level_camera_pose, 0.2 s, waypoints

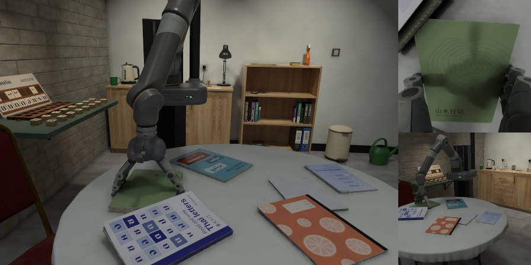R -151 413 769, 0 100 0, -100 0 8, 152, tips 0 -101 171, 30 95 175, 0 95 175, -30 95 175. Base. Camera 434, 1 29 96, 100 -2 0
R462603442500600500400500508152t500500500i500500500m500500500r500500500 B500500500

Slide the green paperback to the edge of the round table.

R456604449499600500400499508152t500524510i500489504m500489504r500488504
